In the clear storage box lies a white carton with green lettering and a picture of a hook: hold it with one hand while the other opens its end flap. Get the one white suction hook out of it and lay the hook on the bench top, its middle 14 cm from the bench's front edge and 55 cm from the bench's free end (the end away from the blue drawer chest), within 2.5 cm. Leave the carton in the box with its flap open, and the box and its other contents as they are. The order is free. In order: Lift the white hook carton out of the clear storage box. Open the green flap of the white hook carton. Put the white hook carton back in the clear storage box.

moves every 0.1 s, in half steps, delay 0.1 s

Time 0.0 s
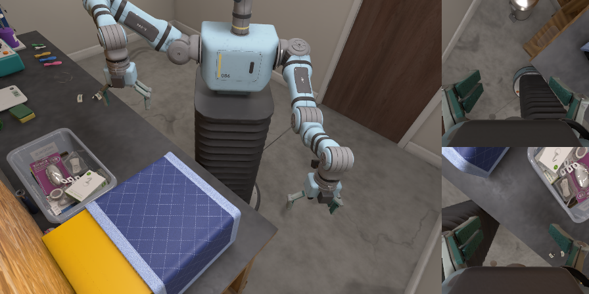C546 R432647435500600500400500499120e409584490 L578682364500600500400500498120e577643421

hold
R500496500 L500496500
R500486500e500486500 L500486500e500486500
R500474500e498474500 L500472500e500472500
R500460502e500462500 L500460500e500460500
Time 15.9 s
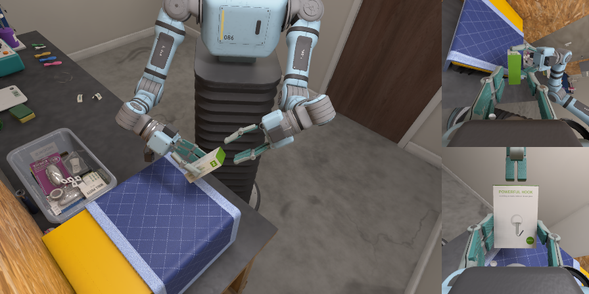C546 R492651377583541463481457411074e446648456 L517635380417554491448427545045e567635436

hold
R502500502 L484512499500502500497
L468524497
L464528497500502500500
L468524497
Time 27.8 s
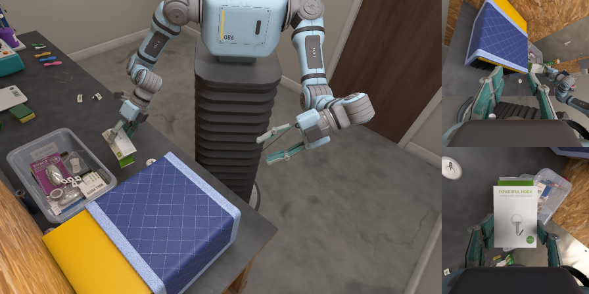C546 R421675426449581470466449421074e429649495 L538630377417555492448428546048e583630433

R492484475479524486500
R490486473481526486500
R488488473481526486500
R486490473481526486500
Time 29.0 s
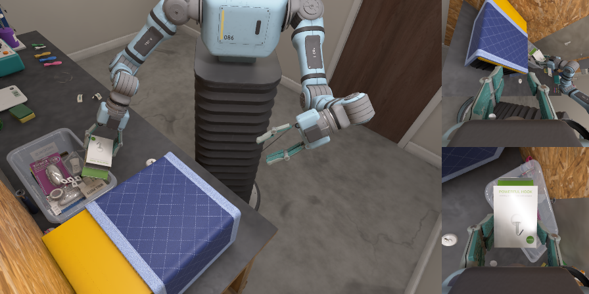C546 R411670408457585468415451483074e419640481 L538630376417555491448428546048e584630433

R480504476488528483500
R480506478488530483500
R480510480488530483500
R482512482488530483500
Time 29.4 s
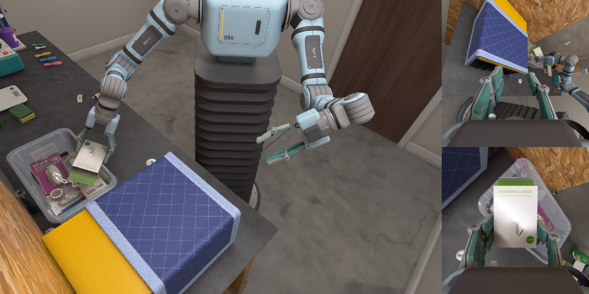C546 R407671403462588470408462507074e418638476 L538630377417555491448428546048e584630433

R484512483488528483500
R486514483488528483500
R487518485488530483500
R489522487490530483500
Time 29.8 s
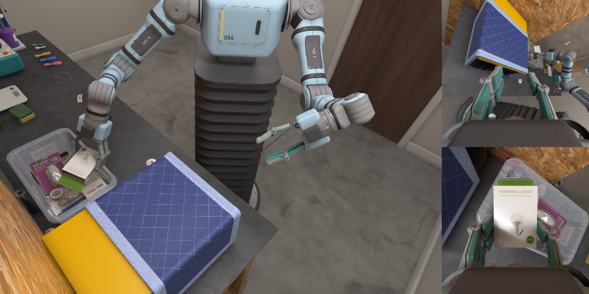C546 R403675398468590471408478533074e418637473 L538630377417555491448428546048e584630433

R491522487490528483500
R493524491490528483500
R497526492490526483500
R499522494493520487500
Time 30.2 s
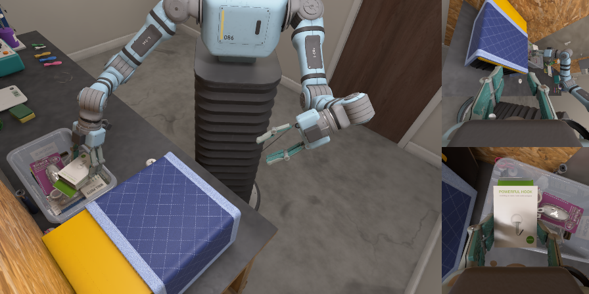C546 R401679396474592472415492552074e419636471 L538630376417555491448428546048e584630433

R500516496495514492500
R500508500498508496500
R500504502
hold
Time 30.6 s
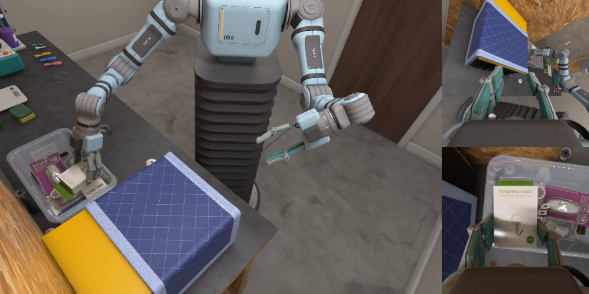C546 R400683395477593471421500562074e419637471 L538630377417555491448428546048e583630433

R500500500500500500500
hold
hold
R502516500
R502534500
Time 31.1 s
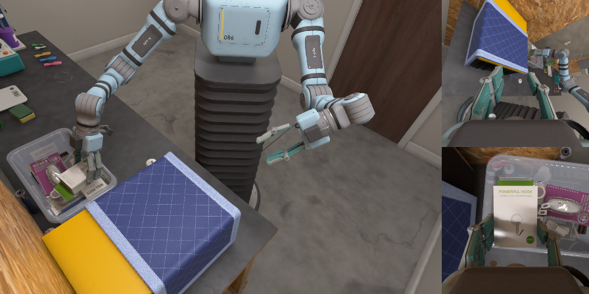C546 R400683395477593471421500562074e419637471 L538630377417555492448428546048e583630433

R502544502
R502546502498502500500
R500544502
R500538502
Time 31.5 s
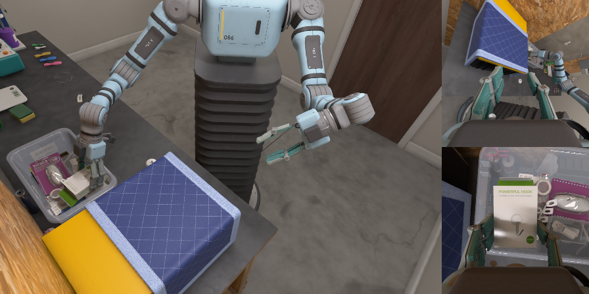C546 R400693395478593472422500562074e423640471 L538630377417555491448428546048e583630433

R502528502
R502520502
R500512500
hold
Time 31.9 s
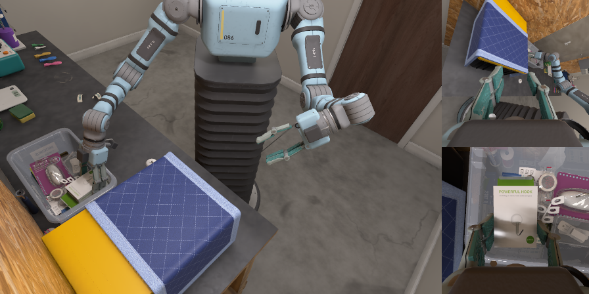C546 R400699395477593471422500562074e425642471 L538630377417555491448428546048e583630433

hold
R500500500500500500510
hold
hold
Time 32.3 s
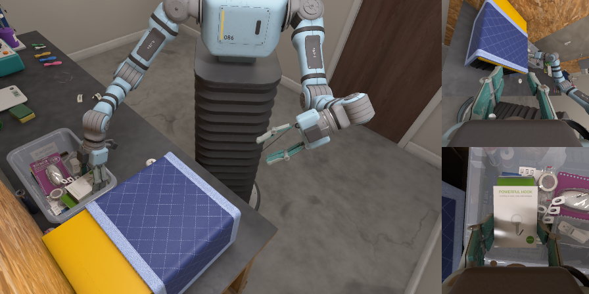C546 R400699395477593471422500562080e425643470 L538630377417555492448428546048e583630433

hold
R502496502
R500480502
R498458502
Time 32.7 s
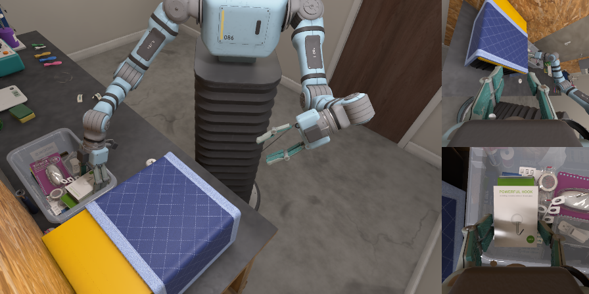C546 R401698395477593471422500562084e425642470 L538630376417555492448428546048e583630433

R498446502
R500442502
R507428507
R515418515
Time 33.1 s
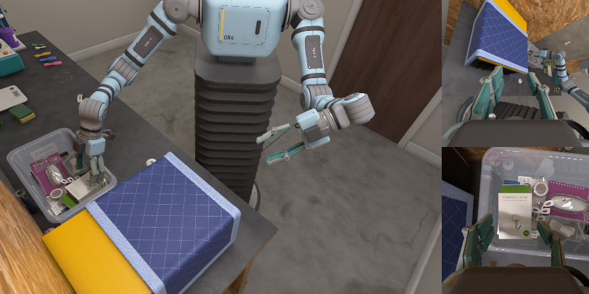C546 R401686395477593471422500562084e421639472 L538630377417555492448428546048e584630433

R520418520
R522424522
R518440518
R509460509
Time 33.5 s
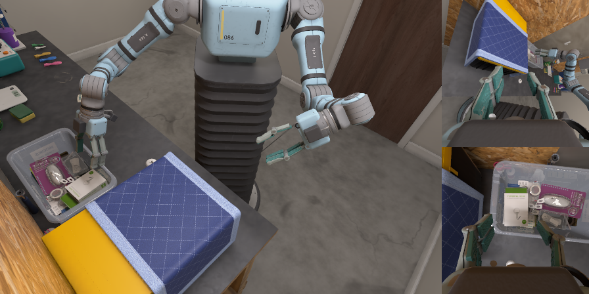C546 R405668400477593470422500562084e412630475 L538630377417555492448428546048e583630433

R502478504
hold
hold
hold
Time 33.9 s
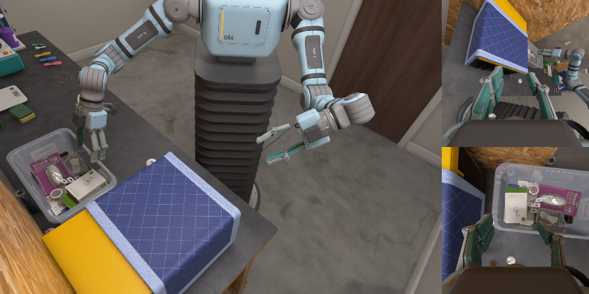C546 R405665401477593471422500562084e411629475 L538630376417555492448428546048e583630433

hold
hold
R500498500
hold
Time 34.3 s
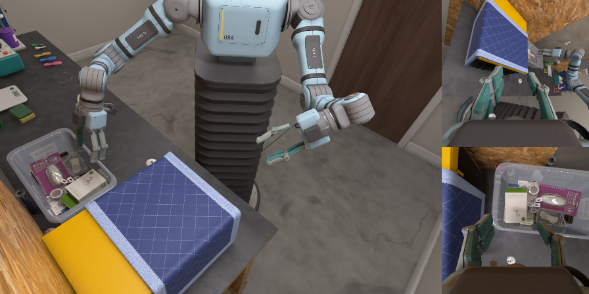C546 R406665401477593471422500562084e411629474 L538630377417555491448428546048e583630433

hold
hold
hold
hold
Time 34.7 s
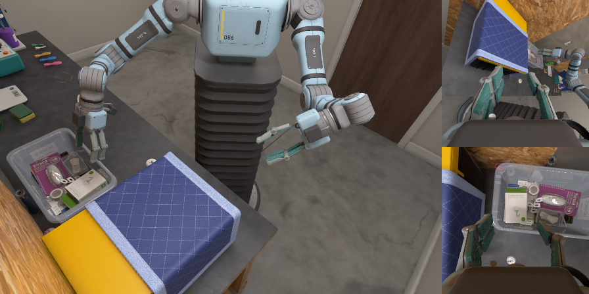C546 R405665401477593471422500562084e411629474 L538630377417555492448428546048e583630433

done
